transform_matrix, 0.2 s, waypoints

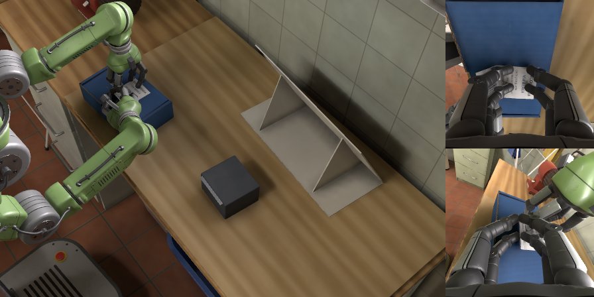R 475 13 122, 33 87 -37, 86 -11 50, 0, tips 18 -8 146, 18 5 146, -18 8 146, -18 -6 146. L 542 44 99, 1 0 -100, 100 -3 1, 20, tips 19 18 146, 18 -18 146, -18 -18 146, -18 17 146. Base. Camera -13 -926 1298, 40 42 -82, 72 -70 0
right matrix: -0.392 0.860 0.328 0.475 0.481 -0.113 0.869 0.013 0.784 0.498 -0.369 0.122; gripper: 0.000; thumb: 0.018 -0.008 0.146; index: 0.018 0.005 0.146; middle: -0.018 0.008 0.146; ring: -0.018 -0.006 0.146
left matrix: 0.028 1.000 0.008 0.542 1.000 -0.028 -0.003 0.044 -0.003 0.008 -1.000 0.099; gripper: 0.020; thumb: 0.019 0.018 0.146; index: 0.018 -0.018 0.146; middle: -0.018 -0.018 0.146; ring: -0.018 0.017 0.146
base: 0.000 0.000 0.000

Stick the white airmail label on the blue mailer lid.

right matrix: -0.396 0.857 0.331 0.475 0.482 -0.112 0.869 0.013 0.781 0.503 -0.369 0.122; gripper: 0.031; thumb: 0.018 -0.022 0.147; index: 0.018 0.026 0.146; middle: -0.018 0.023 0.147; ring: -0.018 -0.025 0.146
left matrix: 0.019 1.000 0.002 0.541 1.000 -0.019 -0.008 0.045 -0.008 0.002 -1.000 0.095; gripper: 0.021; thumb: 0.019 0.018 0.147; ring: -0.018 0.019 0.146
